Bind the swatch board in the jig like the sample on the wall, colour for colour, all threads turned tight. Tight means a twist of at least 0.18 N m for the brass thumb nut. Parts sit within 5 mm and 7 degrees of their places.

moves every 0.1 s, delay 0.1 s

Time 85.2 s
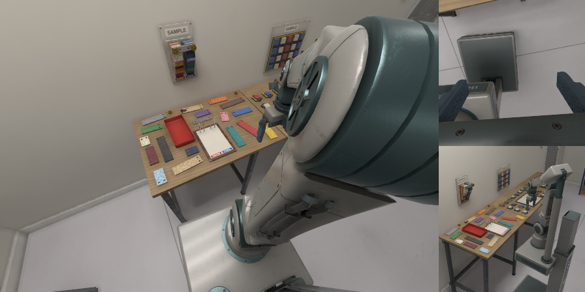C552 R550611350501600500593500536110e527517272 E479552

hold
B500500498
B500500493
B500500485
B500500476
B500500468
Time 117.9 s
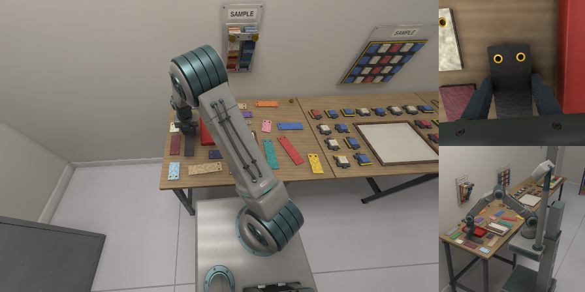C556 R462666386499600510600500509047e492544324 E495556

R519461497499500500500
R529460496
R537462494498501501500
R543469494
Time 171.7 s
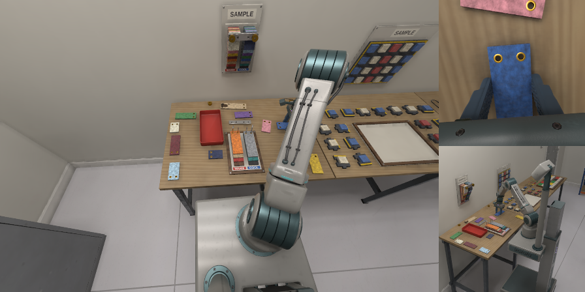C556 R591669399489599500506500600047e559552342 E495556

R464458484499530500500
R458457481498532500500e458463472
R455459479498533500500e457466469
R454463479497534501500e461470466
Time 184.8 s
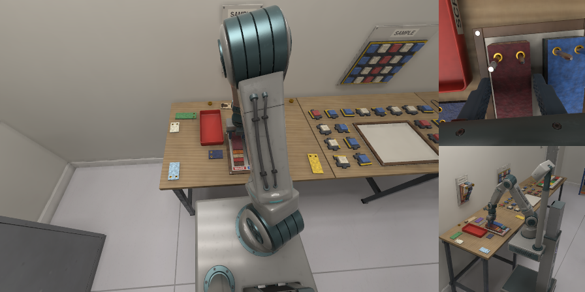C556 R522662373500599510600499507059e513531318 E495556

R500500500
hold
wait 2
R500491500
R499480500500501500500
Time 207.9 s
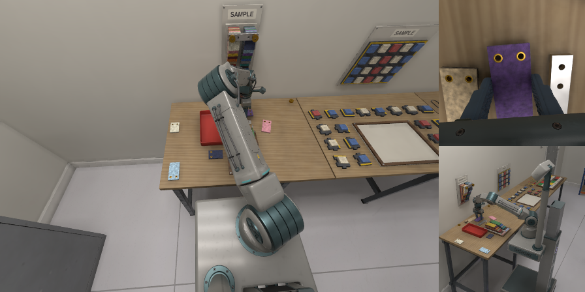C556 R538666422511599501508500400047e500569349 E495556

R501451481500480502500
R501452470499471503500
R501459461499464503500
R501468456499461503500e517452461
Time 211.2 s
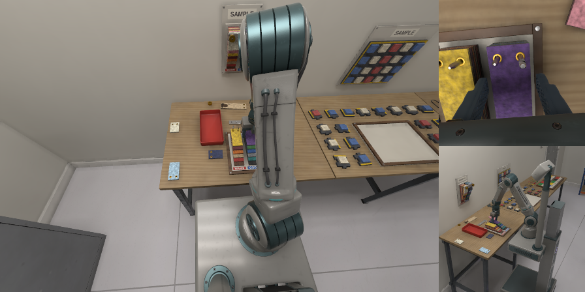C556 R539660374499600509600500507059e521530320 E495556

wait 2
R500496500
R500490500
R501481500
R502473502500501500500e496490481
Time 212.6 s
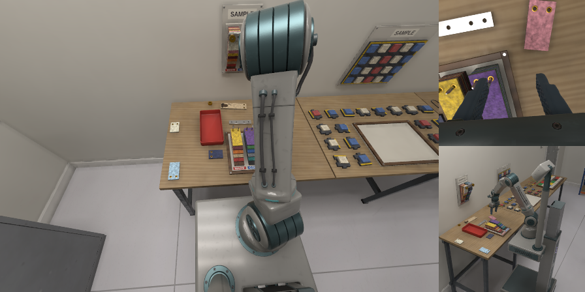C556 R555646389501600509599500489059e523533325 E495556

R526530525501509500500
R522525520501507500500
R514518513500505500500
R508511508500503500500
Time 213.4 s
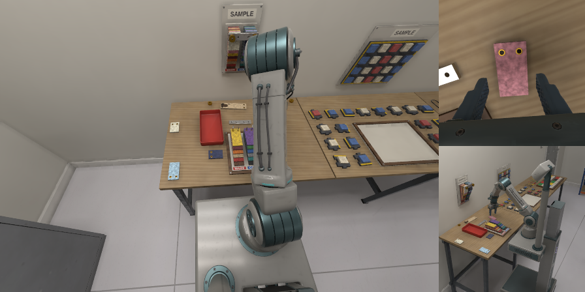C556 R567660400502600509597500476059e528544339 E495556

hold
hold
R500509500
R500518500
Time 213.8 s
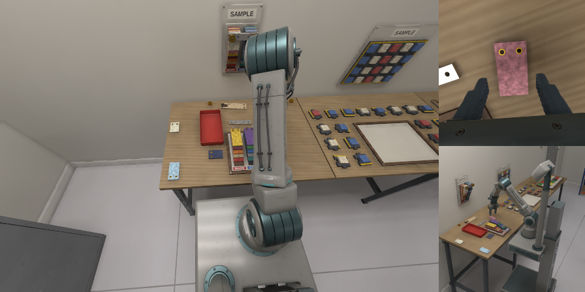C556 R567660400503600509597500476059e528544339 E495556

R500523500500501500500
R500522500
R500518500
R500514500
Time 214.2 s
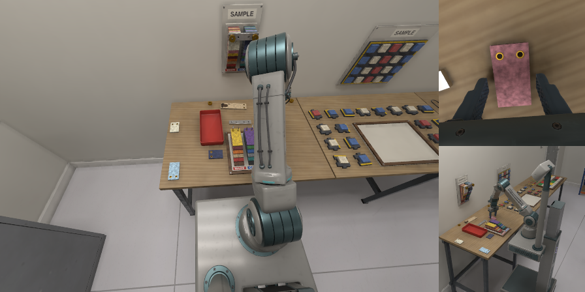C556 R567670400503600509597500475059e529549343 E495556

R500508500
R500504500
hold
hold
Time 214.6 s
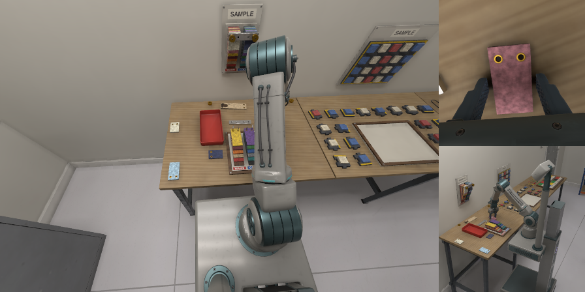C556 R567673400503600509597500476059e530550344 E495556

R500500500500500500460
R500500500500500500460
R500500500500500500460
R500500500500500500490
R500500500500500500490
R500500500500500500490
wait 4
R500495500
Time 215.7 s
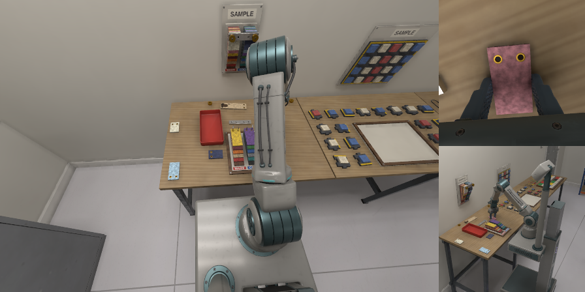C556 R567673400503600509597500476047e530550344 E495556

R500488499
R499478499
R496469498500499500500e490484485
R489463494499497500500
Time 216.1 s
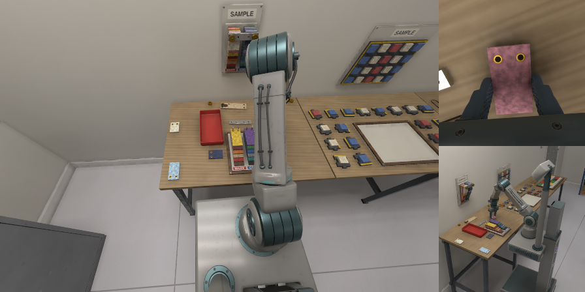C556 R566666400503600510597500476047e529548342 E495556

R482461489499496501500
R474461484498495502500
R468463480498494502500
R462471477498493502500
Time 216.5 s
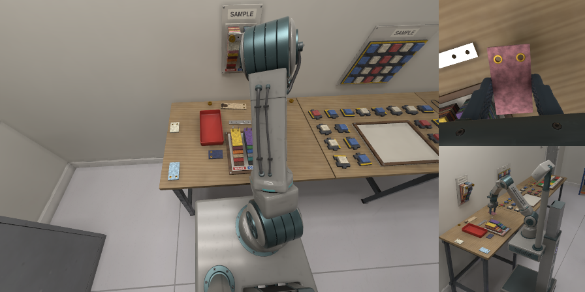C556 R558650395500600508598501482047e524538332 E495556

R460479476498492502500
R460489477498492502500
R460496477498492503500
R460500477498493503500
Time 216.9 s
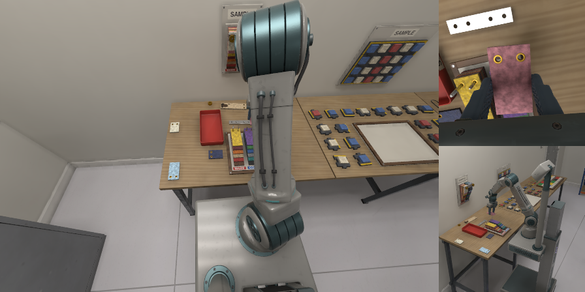C556 R541642385497600506600503493047e520529318 E495556

R461501477498493502500e491493482
R466503480498493502500e491495487
R472506484498494502500
R482509489499496501500
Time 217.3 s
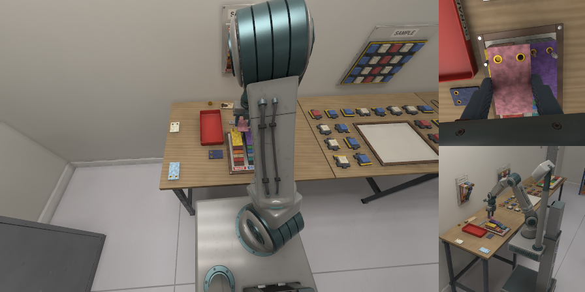C556 R526643376493600503600506503047e517526311 E495556

R489509494
R494508497500499501500
R498507499
R501506500
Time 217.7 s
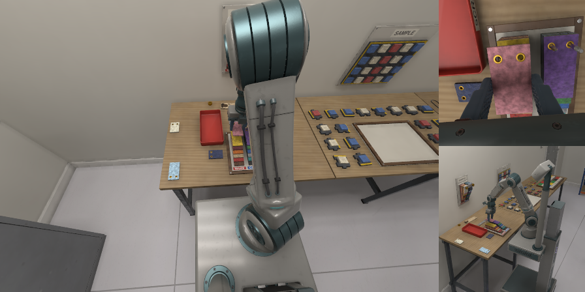C556 R522647374492600502600508506047e516526311 E495556

R501504500
R500504500
R500504500
hold
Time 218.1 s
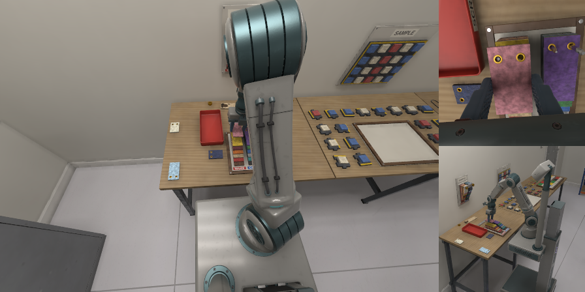C556 R522649374492600502599508506047e516527312 E495556

hold
R500500500
R500498500
R500495500
R500493500
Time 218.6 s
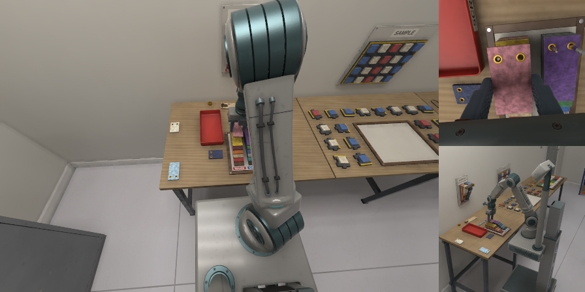C556 R522649374492600502600508506047e516527312 E495556

hold
hold
R500500500
hold
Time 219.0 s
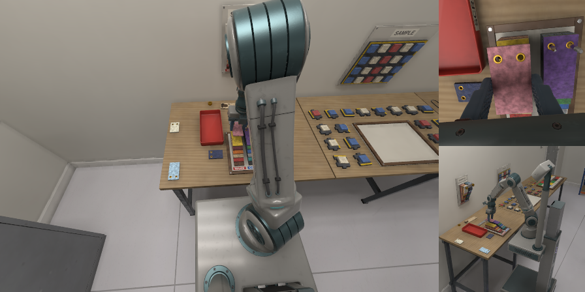C556 R522647374492600502600508506047e516526311 E495556

hold
R500501500
R500503499
R500504499
R500505500
R500505500
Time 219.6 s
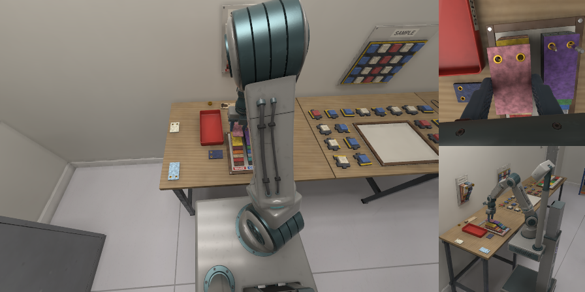C556 R522648374492600502600508506047e516526311 E495556

R500504500
R500502500
hold
hold
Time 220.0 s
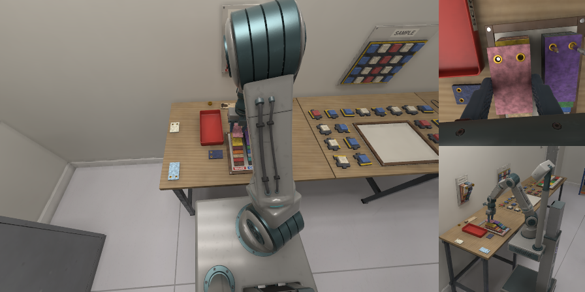C556 R522649374492600502600508506047e515527312 E495556

hold
R501504501
R502508501
R501510501
R501510501
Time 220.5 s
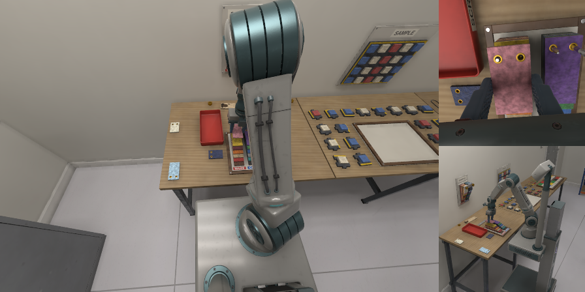C556 R522651374492600502599508506047e515528314 E495556

hold
hold
hold
R500508501504500496500
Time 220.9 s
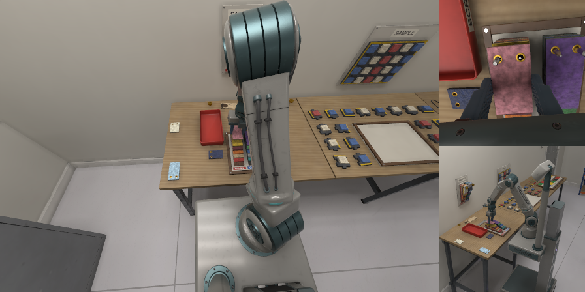C556 R522654374492600502599508506047e515529315 E495556

R500514500507500493500
R500514500506500494500
R499508500503500497512
hold
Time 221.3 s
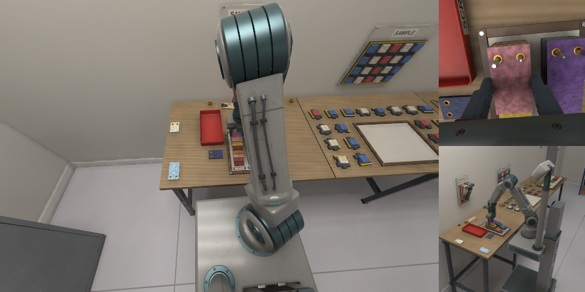C556 R522658374499600509600500507049e512530315 E495556

hold
hold
hold
hold
R500491500
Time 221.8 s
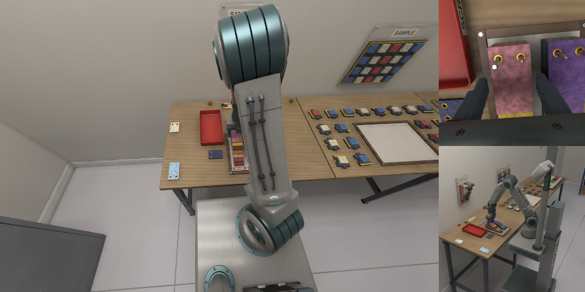C556 R522658374499600510600500507059e512530315 E495556

R500483499500499500500
R496479497501494500500
R490481494500487500500
R479488490500475500500
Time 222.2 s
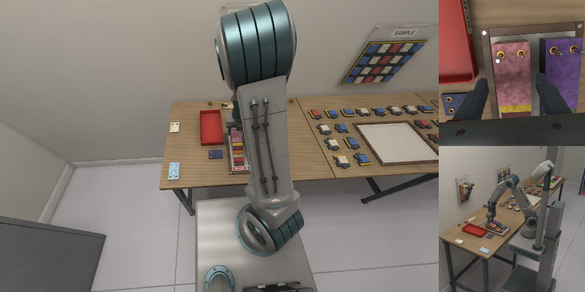C556 R521653373499599510599500510059e513527311 E495556

R471496485500464500500
R465500482500457500500
R462500480500455500500
R461500479500455500500e498498492
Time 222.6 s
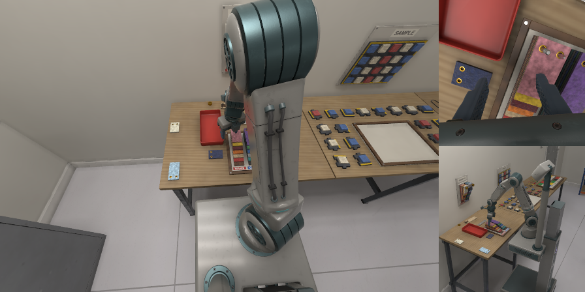C556 R508650367494600508579500561059e516524305 E495556

R461500479500455500500
R461500479500455500500
R462499480500455500500
R462499480500455501500
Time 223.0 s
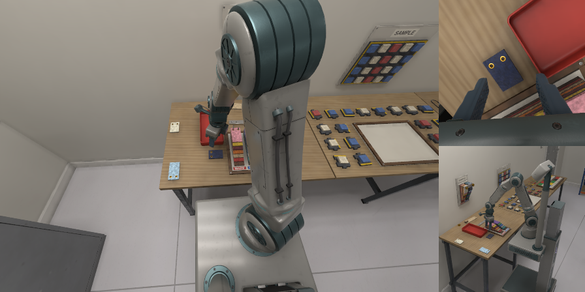C556 R494650359491600503533500594059e515523303 E495556

R461500479500455501500
R462500478500455500500
R462500479500455500500
R462500480500455500500
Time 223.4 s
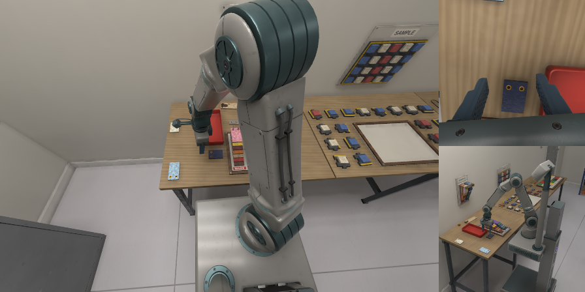C556 R477650350491600497468500595059e513524303 E495556

R463501480500455500500
R463501479500455500500
R463504479500455501500e482508506
R465514481500456501500
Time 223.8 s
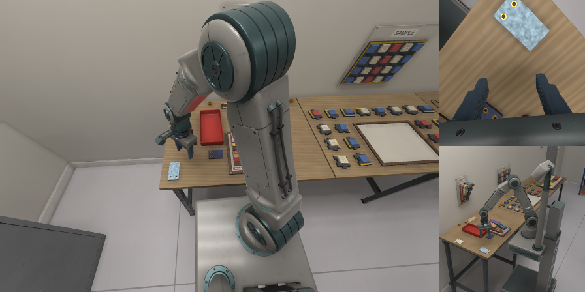C556 R460650340496600491412501548059e506527306 E495556

R469523483500459500500
R477524488500469500500
R486518493500481500500
R494510497500491500500
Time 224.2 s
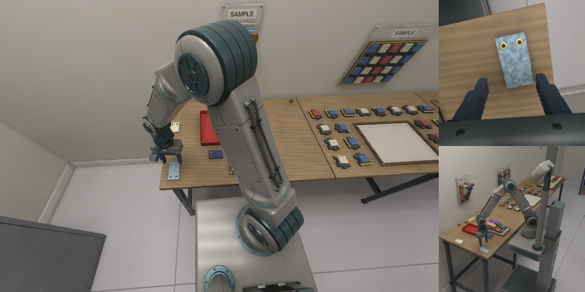C556 R449658334500599490400500501059e499532311 E495556

hold
R500500500
hold
hold
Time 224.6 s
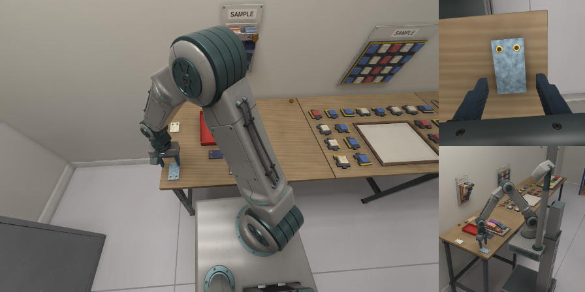C556 R447660334501599490400501493059e496534312 E495556

hold
R501509499
R501518499
R501523499500499500500
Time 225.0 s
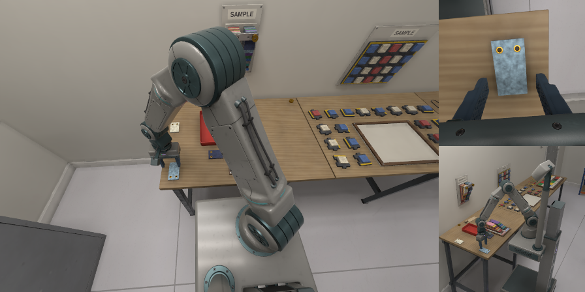C556 R447662334501599490400500493059e496534313 E495556

R501522499
R501518499
R501513499
R501508500
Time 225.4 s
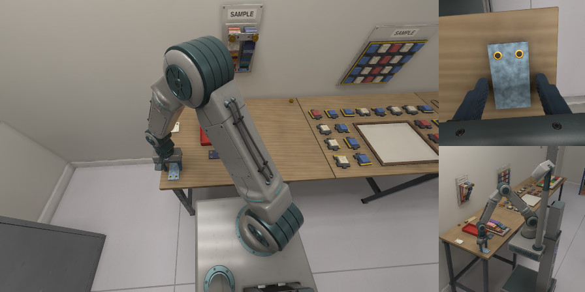C556 R448671333501599490400500492059e492539316 E495556

R500504500
hold
R500500500
R501500500500500500460
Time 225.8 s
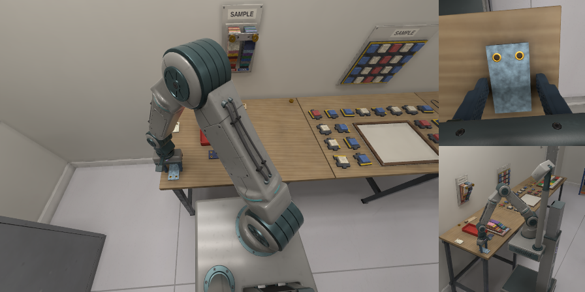C556 R448673333501599490400500492059e491540317 E495556

R501500500500500500460
R500500500500500500460
R500500500500500500490
R500500500500500500490
R500500500500500500490
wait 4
R504493502500505500500
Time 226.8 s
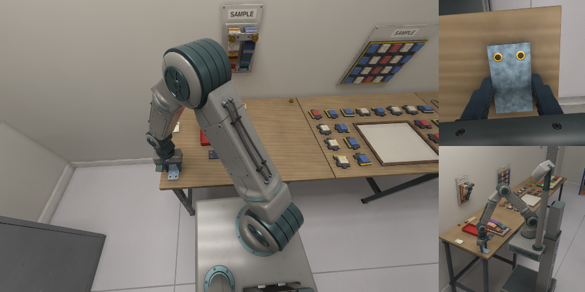C556 R448672333501599490400500492047e491540318 E495556

R509485504500510500500
R518473508500519501500e521480485
R526463511500528501500
R533456514500534501500
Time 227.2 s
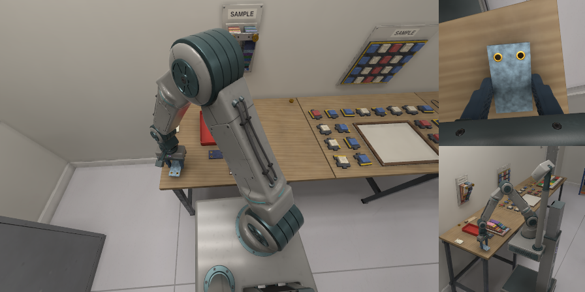C556 R453664335498599490401499512047e496536314 E495556

R537454517500537500500
R539458518500538500500
R539465518500538500500
R540477518499538500500
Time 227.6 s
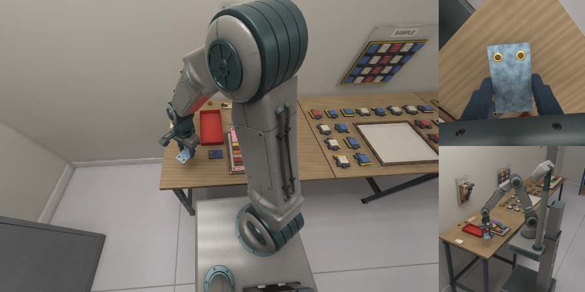C556 R470645344492599494426498567047e514522300 E495556

R539488519499538499500
R539497519499538499500
R540500519499538499500
R540500518499538500500
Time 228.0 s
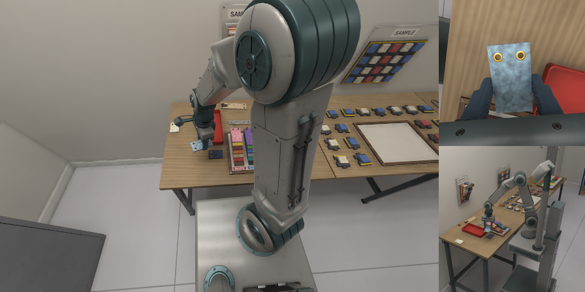C556 R485642350490599497466500594047e519521297 E495556

R540500518499538500500
R540500518499538499500
R540500519498538499500
R540500519498538500500
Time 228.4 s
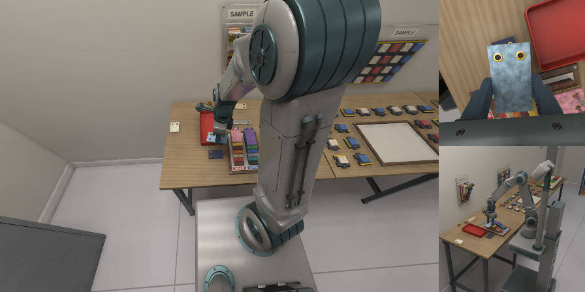C556 R504642359490600501528502596047e523520298 E495556

R540500518497538500500e500502508
R540500518497538499500
R540500518497538499500
R541500518497538500500
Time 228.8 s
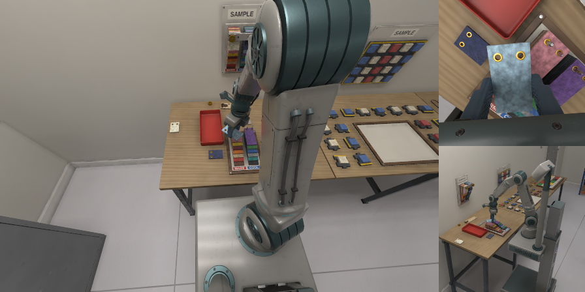C556 R521642367492600502575505566047e524521302 E495556

R540500517497538500500
R536503516497536500500
R530506513497532500500
R522508509498523500500
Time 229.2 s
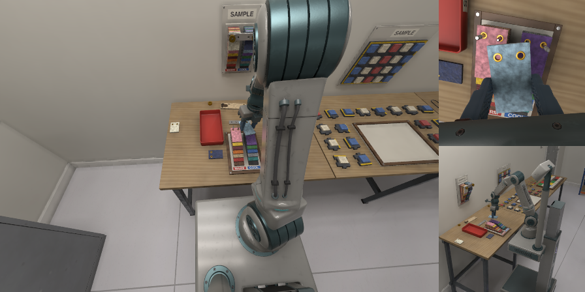C556 R536643373492600502598507520047e524524309 E495556

R513510506499514500500
R506509503499507500500
R502507500
R500505499
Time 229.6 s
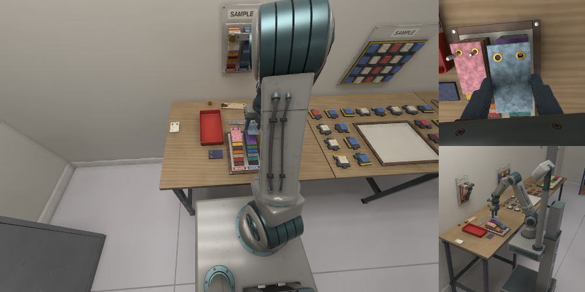C556 R539646375492600501600507506047e524526313 E495556

R500505499
R500505500
R500504500
R500502500
